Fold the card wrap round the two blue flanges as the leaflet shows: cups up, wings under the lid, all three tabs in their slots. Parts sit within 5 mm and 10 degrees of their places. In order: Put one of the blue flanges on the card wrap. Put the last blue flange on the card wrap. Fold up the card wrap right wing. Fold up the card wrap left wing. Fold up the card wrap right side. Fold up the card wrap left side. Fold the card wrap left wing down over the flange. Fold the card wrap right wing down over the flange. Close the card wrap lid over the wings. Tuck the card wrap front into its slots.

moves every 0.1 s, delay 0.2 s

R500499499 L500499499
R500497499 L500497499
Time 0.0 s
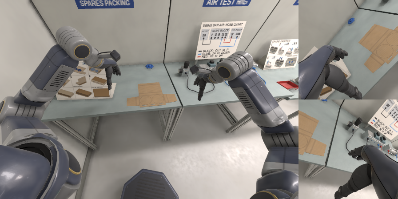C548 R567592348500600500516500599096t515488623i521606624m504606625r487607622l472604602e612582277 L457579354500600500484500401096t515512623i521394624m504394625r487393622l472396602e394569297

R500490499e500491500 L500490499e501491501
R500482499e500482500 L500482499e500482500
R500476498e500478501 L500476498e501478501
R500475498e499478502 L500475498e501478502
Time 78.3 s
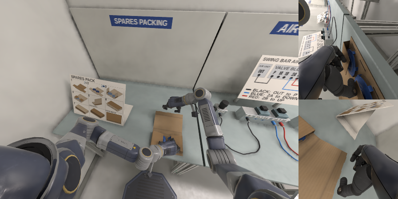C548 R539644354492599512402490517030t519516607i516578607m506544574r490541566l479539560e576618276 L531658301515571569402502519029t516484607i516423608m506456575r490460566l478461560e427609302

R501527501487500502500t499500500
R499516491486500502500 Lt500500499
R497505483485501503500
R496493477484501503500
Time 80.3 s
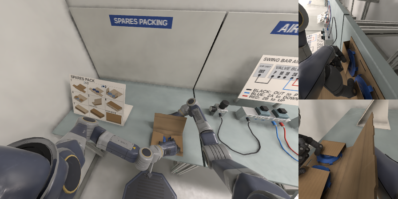C548 R533660323479579443403492524029t513517607i516578607m506544574r490541566l479539560e573621273 L531658301516571569402503520029t515484607i516423607m506456575r490460566l478461560e427609301

R497499488513500498500 Li500499502
R498494491511501498500t504498500 L499504500503499501500
R499487494508501498500t503498500 L499504500506499501500
R498478490507500499500 L499503500507500500500
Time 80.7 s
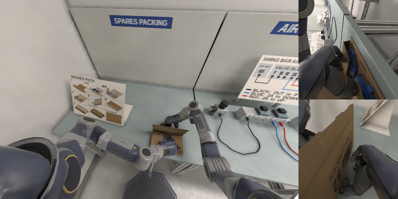C548 R533659319482590461403491522028t516517606i516578607m506544574r490541566l479539560e572628261 L531658301515570569402502519029t516484607i516423607m506456575r490460566l478461560e427609301

R497472484507500499500 L499503500507500500500
R496473477507500499500t500499500 L499502500507499500500
R496477475506500499500 L499502500507499500500
R497486484t499499500
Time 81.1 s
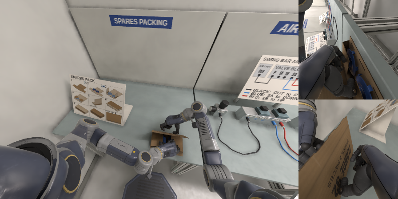C548 R532649314484595471403490521029t518516607i516578607m506544574r490541566l479539560e570631254 L531658301516563576402502520029t516483607i516423608m506456575r490460566l478461560e427611299

R499495494t499499500
hold
R500501500500500500500t499500499
hold
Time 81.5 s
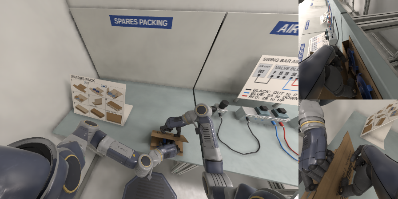C548 R531644309485596475403490521030t517516607i516578607m506544574r490541566l479539560e569632251 L531658301516559579402501519029t516483607i516422608m506456575r490460566l478461560e428612299

Lt500501501i500498501
R499500497t499500500 L499499499503500500500t500502501i500497501
R499500495 L499496498506500499500
R499499494501500500500 L499491497506499499500
